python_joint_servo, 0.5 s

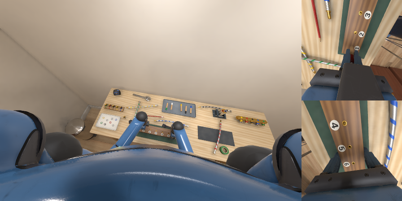R joints -13 -20 102 0 -83 110, 296 -166 20, 0 0 -100, 99 -13 0, 70. L joints -29 -11 106 0 -94 -66, 328 79 76, 0 0 -100, -100 9 0, 13. Torso joints 830. Base. Camera 96 5 920, 50 3 -86, 7 -100 0
right.servo_j([-0.224, -0.346, 1.788, 0.000, -1.442, 1.925])
right.gripper.move(0.070)
left.servo_j([-0.505, -0.200, 1.847, -0.003, -1.649, -1.151])
left.gripper.move(0.013)
torso.move(0.830)
base.move(0.000, 0.000, 0.000)

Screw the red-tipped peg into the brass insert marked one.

right.servo_j([-0.223, -0.345, 1.778, 0.000, -1.433, 1.928])
right.gripper.move(0.058)
left.servo_j([-0.509, -0.197, 1.845, -0.004, -1.650, -2.253])
left.gripper.move(0.007)
